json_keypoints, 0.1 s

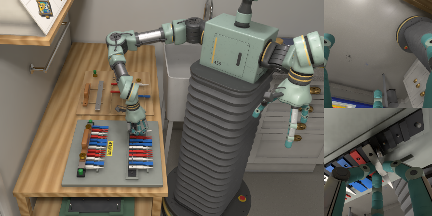R 413 -231 856, -20 11 -97, -92 31 22, 12, tips 0 -13 146, 15 9 148, -11 4 145. L 512 367 1259, 0 0 -100, 0 -100 0, 142, tips 0 82 147, 71 -41 147, -71 -41 147. Base. Camera 1352 494 1818, -69 -45 -57, -59 81 7
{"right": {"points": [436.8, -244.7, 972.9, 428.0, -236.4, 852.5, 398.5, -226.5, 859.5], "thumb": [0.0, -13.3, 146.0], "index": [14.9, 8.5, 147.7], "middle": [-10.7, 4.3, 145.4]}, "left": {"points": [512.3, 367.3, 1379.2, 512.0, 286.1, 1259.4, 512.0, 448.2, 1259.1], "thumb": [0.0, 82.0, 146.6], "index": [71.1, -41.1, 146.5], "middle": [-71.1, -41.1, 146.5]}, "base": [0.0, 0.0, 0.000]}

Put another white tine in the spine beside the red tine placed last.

{"right": {"points": [437.1, -244.8, 968.7, 422.6, -234.7, 849.6, 404.1, -228.6, 854.0], "thumb": [0.0, -10.5, 144.5], "index": [7.0, 3.4, 143.7], "middle": [-6.9, 4.3, 143.9]}, "left": {"points": [511.4, 367.1, 1379.7, 511.3, 285.9, 1259.8, 511.3, 448.0, 1259.6]}, "base": [0.1, 0.0, 0.000]}
